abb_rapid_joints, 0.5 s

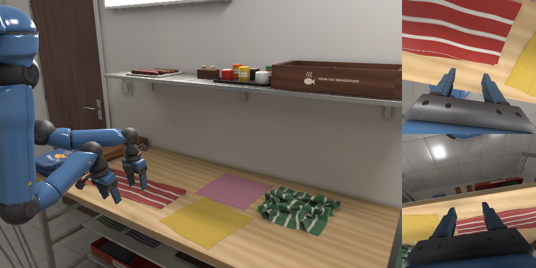R joints -12 -17 122 -3 -88 13, 389 -165 105, 30 1 -95, 3 100 1, 60. L joints -43 40 48 -5 -83 -138, 530 -173 103, 12 1 -99, -2 -100 -1, 61. Torso joints 785. Base. Camera -386 -1086 724, 80 51 -30, 53 -84 -2
T_ROB_R: MoveAbsJ [-11.6,-16.8,121.9,-3.1,-88.0,12.8], vmax, fine, tool0;
T_ROB_R: g_MoveTo 59.7;
T_ROB_L: MoveAbsJ [-42.6,39.7,48.1,-4.9,-83.0,-138.4], vmax, fine, tool0;
T_ROB_L: g_MoveTo 61.0;
Set_torso [785.2];
Set_base [0.0,0.0,0.0];

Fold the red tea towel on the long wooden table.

T_ROB_R: MoveAbsJ [-11.8,-16.6,121.8,-3.3,-88.1,13.0], vmax, fine, tool0;
T_ROB_L: MoveAbsJ [-42.5,39.7,48.1,-4.8,-82.9,-138.6], vmax, fine, tool0;
Set_base [35.3,30.8,0.0];
